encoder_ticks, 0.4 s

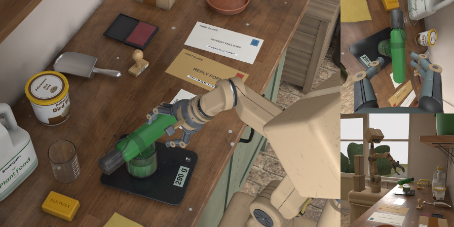R joints 16 -22 107 1 69 -27, 349 -13 213, 64 12 -76, 76 -28 59, 53, tips 0 -34 122, 10 33 123, -10 34 123. Torso joints 387. Camera -20 675 1245, 28 -56 -78, -90 -44 -1
2231,1803,3271,2064,2831,1746,53,0,-34,122,10,33,123,-10,34,123,387

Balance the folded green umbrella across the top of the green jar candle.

2263,1778,3237,2043,2915,1708,54,0,-34,122,10,33,123,-10,34,123,387
